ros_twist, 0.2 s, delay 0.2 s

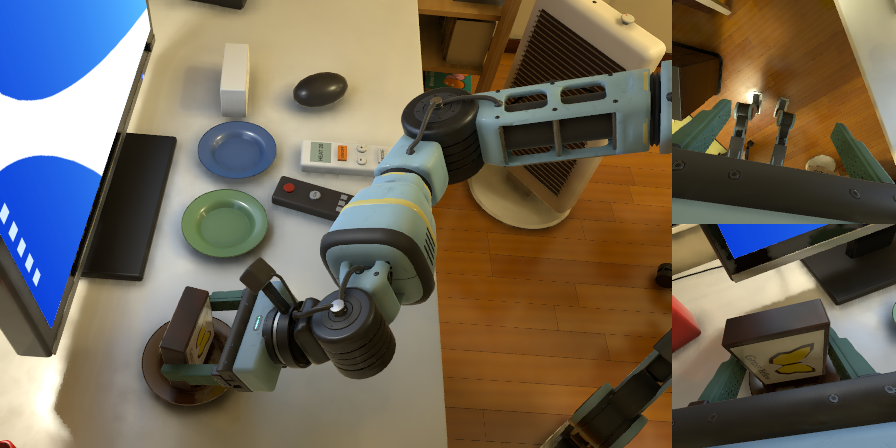R 650 -524 70, 50 -72 -48, -83 -56 0, 79. L 431 -34 287, 0 0 -100, 0 -100 0, 110. Camera 812 -190 764, -46 -40 -79, -73 68 9

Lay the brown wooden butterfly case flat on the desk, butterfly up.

right_twist: {linear: {x: -0.040, y: 0.041, z: 0.044}, angular: {x: 0.52, y: 0.45, z: 0.08}}
right_gripper: {position: 0.069}
left_twist: {linear: {x: 0.000, y: 0.000, z: 0.000}, angular: {x: 0.00, y: 0.00, z: 0.00}}
left_gripper: {position: 0.110}
